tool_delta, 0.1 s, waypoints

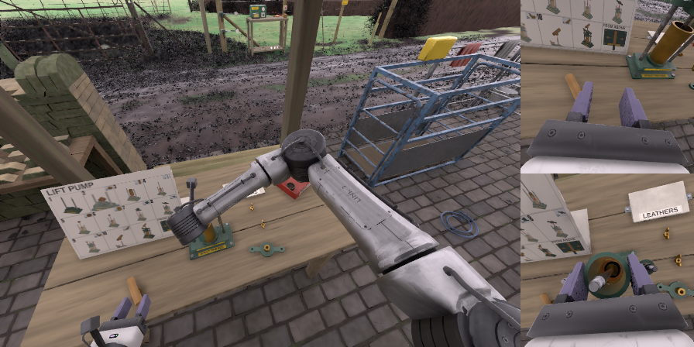R -208 534 310, -20 76 61, 95 0 31, 60. L -357 638 75, -11 37 92, 99 0 12, 43. Base. Camera 1520, 0 74 67, 100 0 0

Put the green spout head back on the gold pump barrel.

R490500511500500500490 L501499500501500500500 B500500500
